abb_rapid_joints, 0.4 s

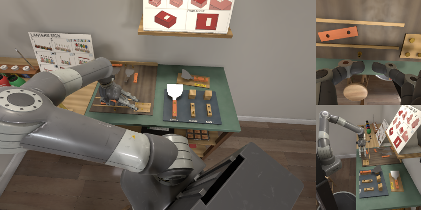R joints -55 52 -72 118 40 70 67, 522 -5 69, -1 -1 -100, -69 -73 2, 13, tips 0 -20 158, 30 122 159, 0 17 160, -30 124 157. Torso joints 733. Base. Head -40 56. Camera -5 112 771, 43 -36 -83, -64 -77 0
MoveAbsJ [-55.4,51.8,-71.8,118.3,39.7,69.7,66.7], vmax, fine, tool0;
g_MoveTo 13.4;
Set_thumb [0.0,-19.6,157.9];
Set_index [30.3,122.5,159.0];
Set_middle [0.0,17.1,160.4];
Set_ring [-30.3,124.4,157.0];
Set_torso [733.4];
Set_base [0.0,0.0,0.0];
Set_head [-39.6,55.8];

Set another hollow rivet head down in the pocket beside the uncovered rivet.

MoveAbsJ [-54.8,54.4,-69.5,115.9,42.4,69.6,67.9], vmax, fine, tool0;
Set_thumb [0.0,-19.6,158.1];
Set_index [30.3,125.7,155.9];
Set_middle [0.0,17.0,160.5];
Set_ring [-30.3,124.5,156.9];
